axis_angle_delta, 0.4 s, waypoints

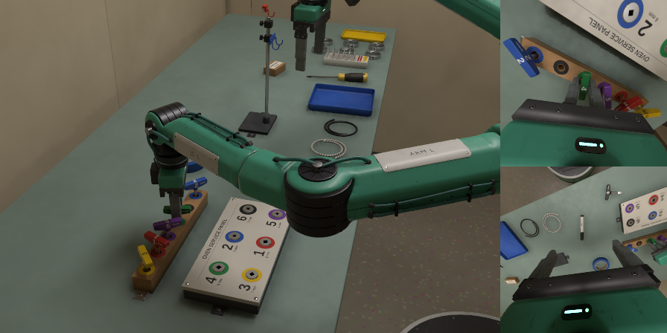R 578 25 326, 0 0 -100, 0 100 0, 110. L 742 358 66, -1 0 -100, -44 90 0, 20. Camera 207 1140 760, 36 -77 -53, -91 -42 0

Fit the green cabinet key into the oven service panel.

right position: 0.0 0.0 0.0; rotation: 0.81 -0.59 -0.09 0.1
left position: 0.0 0.1 -0.5; rotation: 0.17 -0.90 0.41 0.2; gripper: 0.0
